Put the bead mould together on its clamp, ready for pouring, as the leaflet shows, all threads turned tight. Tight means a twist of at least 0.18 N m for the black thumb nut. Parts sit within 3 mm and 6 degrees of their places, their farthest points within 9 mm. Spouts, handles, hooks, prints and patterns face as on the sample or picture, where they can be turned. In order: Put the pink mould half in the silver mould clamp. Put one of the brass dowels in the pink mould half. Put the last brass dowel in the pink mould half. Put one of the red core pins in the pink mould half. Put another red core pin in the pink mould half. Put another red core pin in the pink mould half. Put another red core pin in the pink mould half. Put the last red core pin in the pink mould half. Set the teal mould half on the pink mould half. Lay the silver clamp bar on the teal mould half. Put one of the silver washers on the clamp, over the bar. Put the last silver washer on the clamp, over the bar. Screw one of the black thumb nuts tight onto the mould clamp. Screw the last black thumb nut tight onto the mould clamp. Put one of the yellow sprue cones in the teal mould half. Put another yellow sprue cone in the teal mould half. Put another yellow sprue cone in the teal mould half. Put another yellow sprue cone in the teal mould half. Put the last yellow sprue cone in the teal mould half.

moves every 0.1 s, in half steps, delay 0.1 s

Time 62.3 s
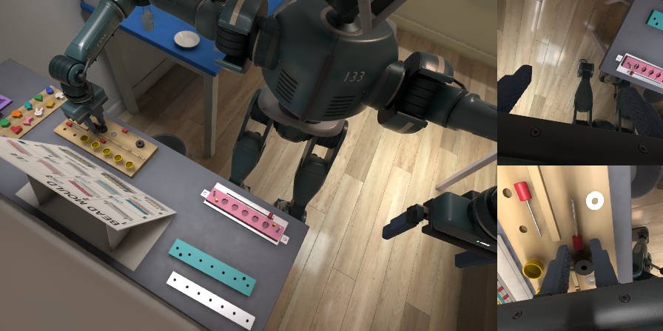C560 R408687382499600500545500589025e440612447 L584605278500600499406500534110e650575305

R499506502501500498483
hold
R501506503
hold
hold
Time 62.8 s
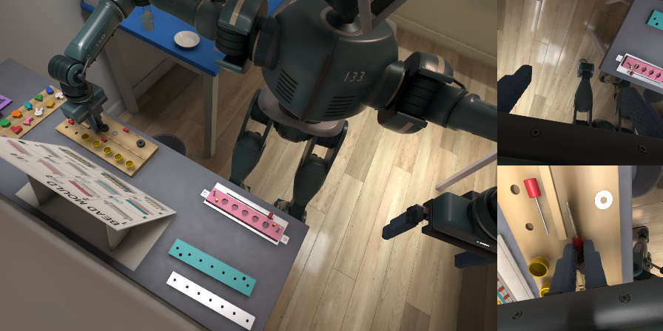C560 R408687382500600500545500589010e440612447 L584605278500600500406500534110e650575305

hold
hold
hold
R501488503
R503468502503498499500
R512438493500494500500e508508510
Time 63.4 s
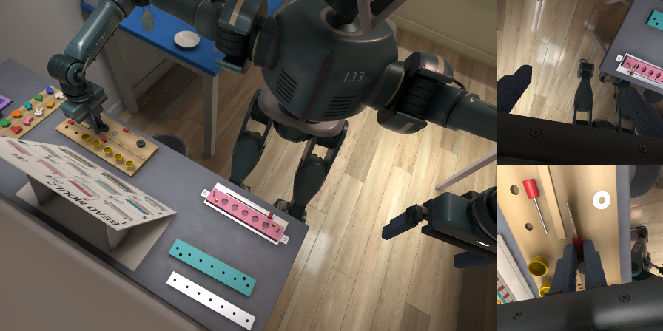C560 R408684382500600501545499589010e441612448 L584605278500600499406500534110e649575305

R525424483500490500500e506508509
R554442464500480500500e498504496
R578474448501470498500
R592494438500464500500
R595500437500464500500
